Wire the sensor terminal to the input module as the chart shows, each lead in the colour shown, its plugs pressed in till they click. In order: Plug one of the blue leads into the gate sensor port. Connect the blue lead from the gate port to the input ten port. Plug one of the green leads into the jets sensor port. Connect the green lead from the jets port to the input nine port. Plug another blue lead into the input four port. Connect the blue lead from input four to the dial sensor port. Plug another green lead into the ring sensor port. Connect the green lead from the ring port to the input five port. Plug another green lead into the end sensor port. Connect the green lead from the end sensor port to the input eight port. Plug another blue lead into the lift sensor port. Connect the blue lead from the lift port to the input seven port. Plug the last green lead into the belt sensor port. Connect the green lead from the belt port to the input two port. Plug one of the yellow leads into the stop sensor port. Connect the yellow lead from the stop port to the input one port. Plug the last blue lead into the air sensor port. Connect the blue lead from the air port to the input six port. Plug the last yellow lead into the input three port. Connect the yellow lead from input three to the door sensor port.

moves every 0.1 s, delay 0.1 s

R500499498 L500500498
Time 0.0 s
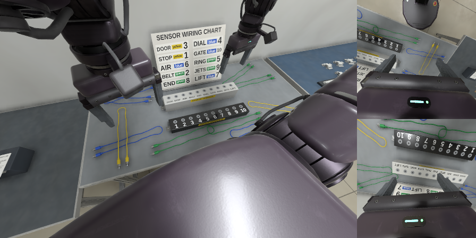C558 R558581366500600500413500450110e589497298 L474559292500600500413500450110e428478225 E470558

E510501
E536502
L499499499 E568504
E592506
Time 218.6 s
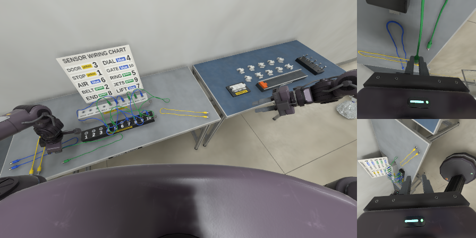C560 R589616332435573522553564445029e631548242 L340654294452586482544506411012e369555247 E500560

L511456520520495488500
L512463522521495486500e502478468
L512470523521495484500
L512475523520494483500
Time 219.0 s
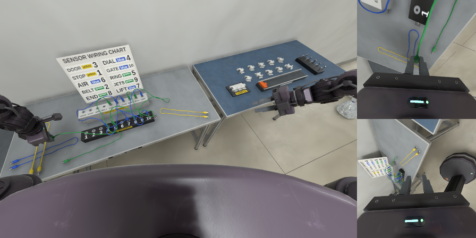C560 R589615332435573522553564445029e630548242 L346634305473596509555524420012e369539230 E500560

L512478523520494483500
L513481524519494482500
L514484524518494481500
L514486525518495481500
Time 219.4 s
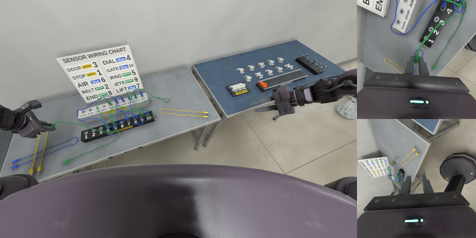C560 R589615333435573522553564445029e630548242 L352625316497594535569527433012e370536222 E500560

L514488526517495480500
L514490528516495479500
L516492530515496478500
L518494532515496478500
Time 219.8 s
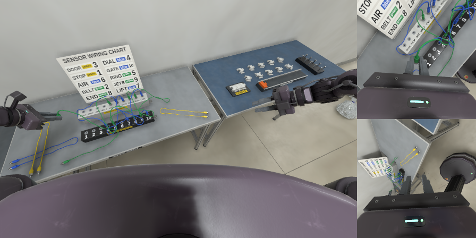C560 R589615333435573522553564445029e631548242 L359621328521580556581518444012e370539222 E500560

L520498537514496478500
L522502541512498480500
L524508544508499486500
L525516545505499492500
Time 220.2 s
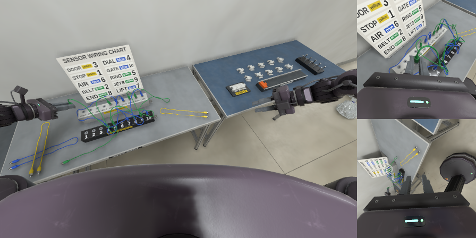C560 R589615333435573522554564445029e631548242 L367622344539562569586503449012e369544229 E500560

L524525542503499496500
L521533537
L515538528
L510540518
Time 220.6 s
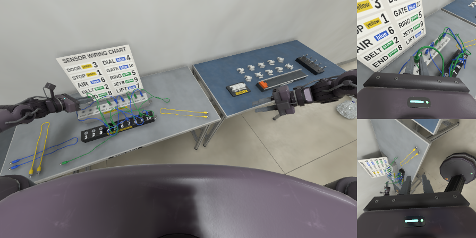C560 R589615332435573522554564445029e630548241 L377636363542557571586500449012e369554250 E500560

L506535509e507516527
L503528502e506512520
L500514500
L500505498
